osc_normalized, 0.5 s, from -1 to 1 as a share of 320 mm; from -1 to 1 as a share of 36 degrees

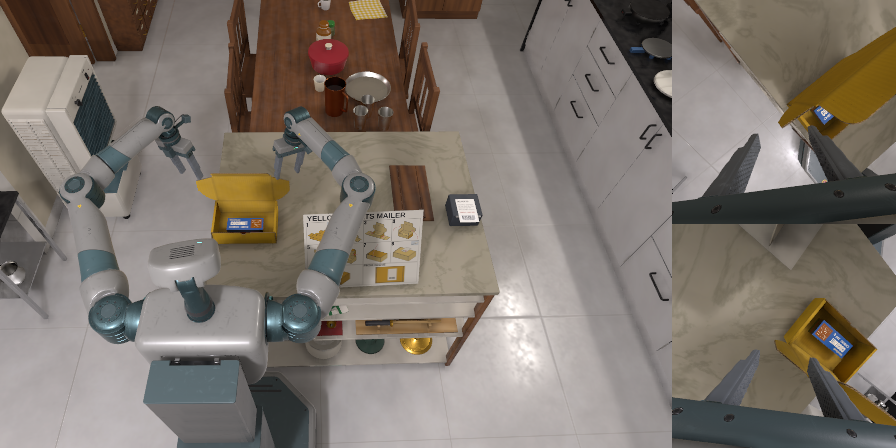R 741 -168 248, -3 18 -98, -51 84 17, 74. L 735 185 247, -3 -18 -98, -48 -86 17, 74. Base. Camera -468 -287 1637, 57 -3 -82, -2 -100 3

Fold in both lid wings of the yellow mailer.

[-0.020, 0.031, -0.160, -0.001, -0.048, -0.020, -0.16, -0.008, -0.075, -0.158, 0.013, -0.046, -0.014, -0.15, 0.000, 0.000, 0.000]
